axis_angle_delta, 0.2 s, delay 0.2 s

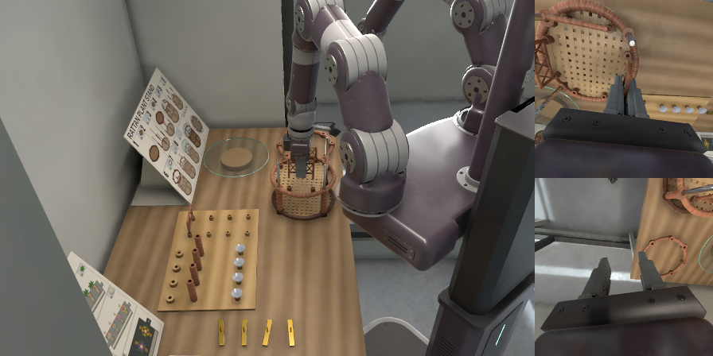R 453 -225 249, 0 0 -100, 39 92 0, 46. L 396 79 166, 0 1 -100, -70 71 0, 9. Base. Camera -406 760 1010, 63 -45 -63, -61 -79 -5

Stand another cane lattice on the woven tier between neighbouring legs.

right position: 0.0 0.0 0.0
left position: -0.1 0.1 -2.2; rotation: -0.57 0.42 0.70 0.7; gripper: 0.0
base: 0.0 0.0 0.0
